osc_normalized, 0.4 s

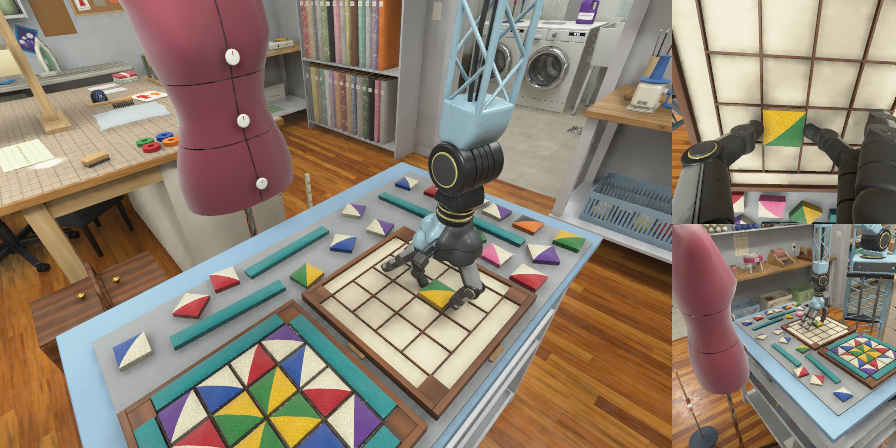R 437 -271 46, 2 -1 -100, 82 -57 2, 53, tips 0 -40 176, 30 113 167, 0 36 178, -30 111 168. Base. Camera 499 240 563, 22 -78 -58, -97 -24 -5

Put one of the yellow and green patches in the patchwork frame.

[0.000, -0.001, 0.029, 0.000, 0.000, 0.000, 0.22, 0.000, -0.041, 0.001, 0.000, -0.006, 0.006, 0.000, 0.041, 0.002, 0.000, 0.000, 0.000, 0.000, 0.000, 0.000]
